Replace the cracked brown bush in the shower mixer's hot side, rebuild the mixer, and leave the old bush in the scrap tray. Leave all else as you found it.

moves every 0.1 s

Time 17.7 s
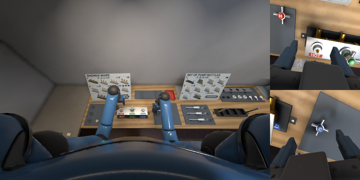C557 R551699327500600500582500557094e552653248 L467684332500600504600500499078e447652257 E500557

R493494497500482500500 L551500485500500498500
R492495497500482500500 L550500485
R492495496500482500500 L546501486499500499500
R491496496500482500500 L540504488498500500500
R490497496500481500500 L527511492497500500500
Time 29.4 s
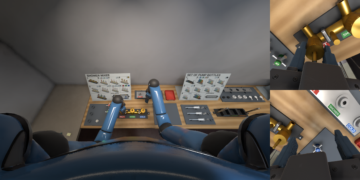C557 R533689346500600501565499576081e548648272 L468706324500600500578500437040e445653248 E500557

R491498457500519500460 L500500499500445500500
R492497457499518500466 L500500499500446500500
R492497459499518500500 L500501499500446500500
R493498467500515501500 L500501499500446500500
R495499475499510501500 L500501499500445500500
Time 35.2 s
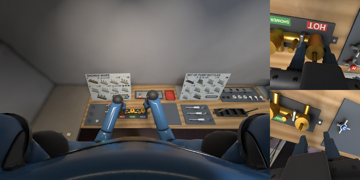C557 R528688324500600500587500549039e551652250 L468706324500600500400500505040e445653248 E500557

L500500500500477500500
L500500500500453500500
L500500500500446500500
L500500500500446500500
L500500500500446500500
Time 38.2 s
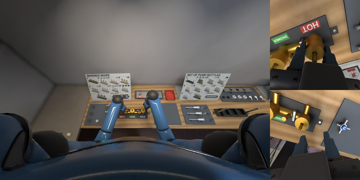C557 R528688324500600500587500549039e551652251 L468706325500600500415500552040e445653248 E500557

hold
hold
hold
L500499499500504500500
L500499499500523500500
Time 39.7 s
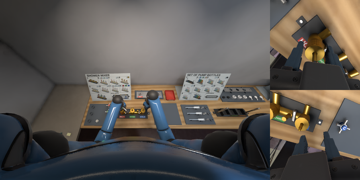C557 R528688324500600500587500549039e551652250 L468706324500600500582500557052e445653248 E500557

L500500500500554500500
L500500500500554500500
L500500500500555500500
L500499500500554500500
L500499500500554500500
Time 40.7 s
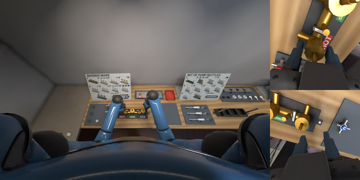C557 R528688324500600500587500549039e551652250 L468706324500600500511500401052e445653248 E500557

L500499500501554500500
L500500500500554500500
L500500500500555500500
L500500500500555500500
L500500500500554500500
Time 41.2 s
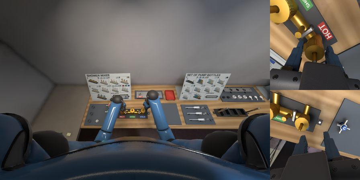C557 R528688324500600500587500549039e551652250 L468706324500600500420500440052e445653248 E500557

L501500500500554500500
L500499500501550500500
L500499499501532500500
L500500499500511500500
hold
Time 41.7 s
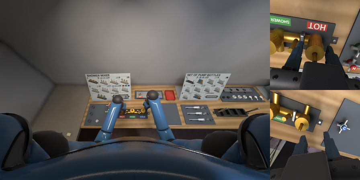C557 R528688324500600500587500549039e551652250 L468706324500600500400500505052e445653248 E500557

L500500500500499500468
hold
L500500500500500500500
hold
hold
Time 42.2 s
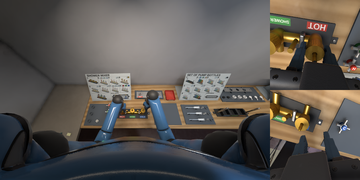C557 R528688324500600500587500549039e551652250 L468706324500600500400500505041e445653248 E500557

hold
hold
hold
L500499500500477500500
L500499500500454500500
L500499500500446500500
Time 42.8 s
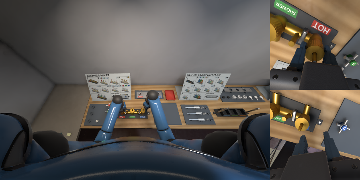C557 R528688324500600500587500549039e551652250 L468706324500600500408500461041e445653248 E500557

L500499500500446500500
L500499500500446500500
L500499500500446500500
L500500500500445500500
L500500500500445500500
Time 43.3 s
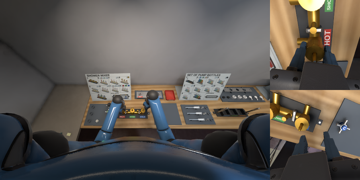C557 R528688324500600500587500549039e551652250 L468706324500600500476500403041e445653248 E500557

L500500500500446500500
L500500500500446500500
L500500500500446500500
L500500499500445500500
L500500499500445500500
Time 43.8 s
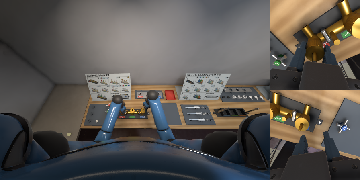C557 R528688324500600500587500549039e551652250 L468706324500600500578500438041e445653248 E500557

L500500499500446500500
L500500499500446500500
L500500499500446500500
L500500499500445500500
L500500499500445500500
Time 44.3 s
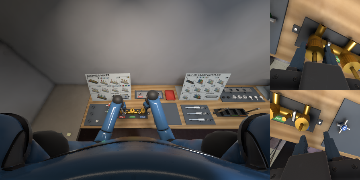C557 R528688324500600500587500549039e551652250 L468706324500600500594500535041e445653248 E500557

L500500499500446500500
L500500499500446500500
L500500499500445500500
L500500499500445500500
L500500499500446500500
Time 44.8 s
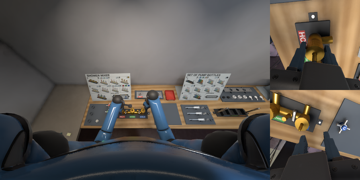C557 R528688324500600500587500549039e551652250 L468706324500600500527500596041e445653248 E500557

L501500499500446500500
L501500500500446500500
L501500500500446500500
L500500500500445500500
L500501500500449500511
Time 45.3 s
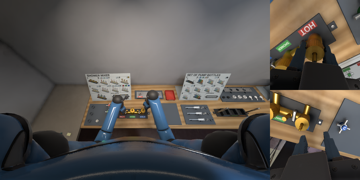C557 R528688324500600500587500549039e551652250 L468706324500600500425500566041e445653248 E500557

L500501500500468500500
hold
hold
L500499500500504500500
L500499500500523500500
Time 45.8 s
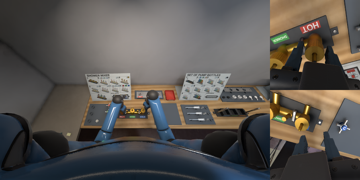C557 R528688324500600500587500549039e551652250 L468706324500600500418500557052e445653248 E500557

L501499500500543500500
L501500500500553500500
L500500500500554500500
L499500500500554500500
L499500500500554500500
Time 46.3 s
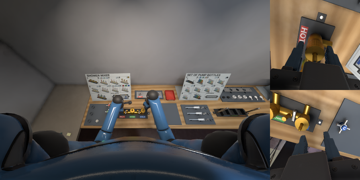C557 R528688324500600500587500549039e551652250 L468706324500600500492500600052e445653248 E500557

L500499500500554500500
L500499500500554500500
L500500500500554500500
L500500500500554500500
L500500500500555500500
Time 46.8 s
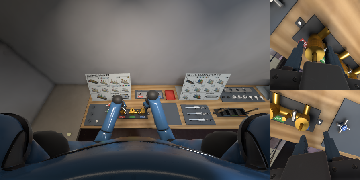C557 R528688324500600500587500549039e551652250 L468706324500600500587500549052e445653248 E500557

L500500500500551500500
L500500499500531500500
L500500499499511500500
hold
L500499500500500500468
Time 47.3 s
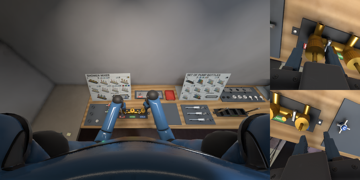C557 R528688324500600500587500549039e551652250 L468706324500600500599500512052e445653248 E500557

hold
hold
L500500500
hold
hold
L500500500500496500500
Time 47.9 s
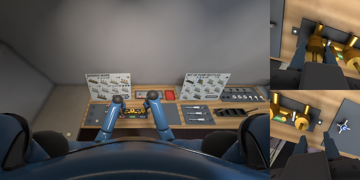C557 R528688324500600500587500549039e551652250 L468706324500600500599500512040e445653248 E500557

L500500500500477500500
L500500500500456500500
L500500500500447500500
L500500500500446500500
L500500500500446500500
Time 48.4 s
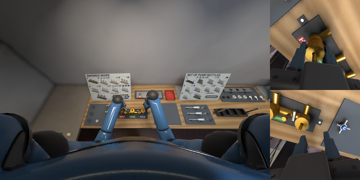C557 R528688324500600500587500549039e551652250 L468706324500600500564500577040e445653248 E500557

L500500500500446500500
L500500500500446500500
L500500500500445500500
L500500500500446500500
L500501500500446500500
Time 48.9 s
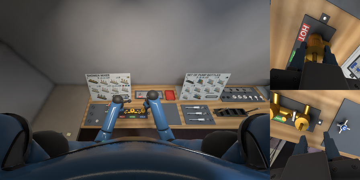C557 R528688324500600500587500549039e551652250 L468706324500600500476500597040e445653248 E500557

L500501499500446500500
L499501499500449500500
L500501500500468500500
hold
L500501499
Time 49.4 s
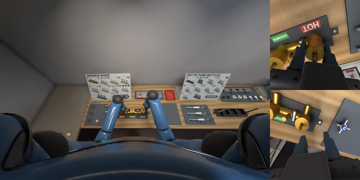C557 R528688324500600500587500549039e551652250 L468706325500600500414500551040e445653248 E500557

L500501499500500500500
hold
hold
L500491499
L500480499
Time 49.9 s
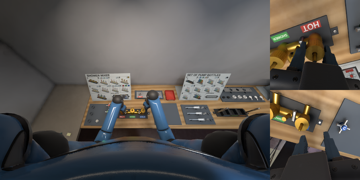C557 R528688324500600500587500549039e551652250 L468704324500600500414500550040e445653248 E500557

L500474500
L500472500
L500472500
L499473499
L491480495
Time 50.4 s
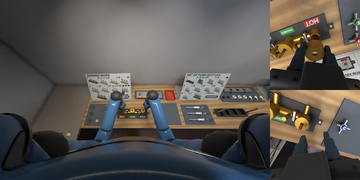C557 R528688324500600500587500549039e551652250 L468691324500600501414500551040e446653250 E500557

L481489491501500500500
L468496484
L459501479500500500500
L456507477499500500500
L457514477499500501500
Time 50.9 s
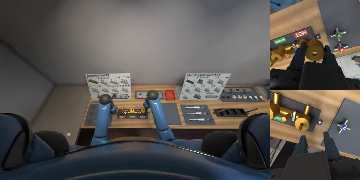C557 R528688324500600500587500549039e551652251 L450688316501600501414501551040e444652239 E500557

L461524480
L466533483
L475541487
L483545492
L491542495
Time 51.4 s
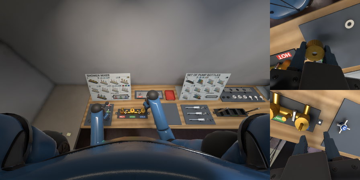C557 R528688324500600500587500549039e551652250 L435704308500600500414500551040e448651229 E500557

L496534498
L499524499
L500515500500500500518
L500507500
hold
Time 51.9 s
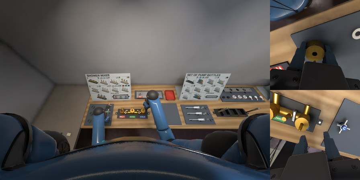C557 R528688324500600500587500549039e551652250 L433719307500600500414500551041e448651229 E500557

hold
hold
hold
hold
hold
R487500500 L500488500
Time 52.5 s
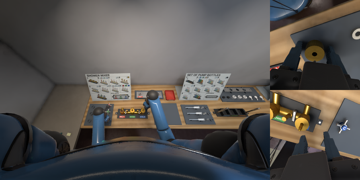C557 R527688324500600500587500549039e551652250 L433718307500600500414500551058e448651229 E500557

R471500500 L500477500500500500482
R458500500 L495472500500501500500
R451501500 L489472500500502500500
R447501500 L484480500500507500500
R446501501 L481490499499513500500
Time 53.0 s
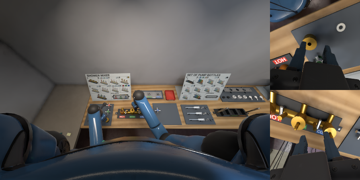C557 R502689324501600500587499549039e545651258 L428706307500600500418500558040e449651229 E500557

R446500501500501501500 L477497499499516500500
R447500500 L473501499500516500500
R447501500 L471503499500516500500
R449501500 L472503499500515501500
R458500500 L478503499500512501500
